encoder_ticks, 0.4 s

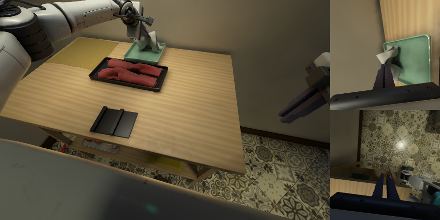R joints 86 58 -72 108 93 -105 -41, 430 -283 103, -1 0 -100, -100 -2 1, 11. L joints 94 28 -102 47 -104 40 -59, 816 298 110, 75 1 -66, -66 -1 -75, 2. Torso joints 314. Base. Head 14 54. Camera 140 18 423, 56 14 -81, 25 -97 0
3030,2707,1232,3276,3110,852,1586,11,3115,2368,892,2586,869,2507,1372,2,314,0,0,2048,2212,2666

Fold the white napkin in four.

3030,2707,1232,3276,3110,852,1586,11,3118,2374,899,2597,919,2589,1333,0,314,0,0,2048,2211,2666
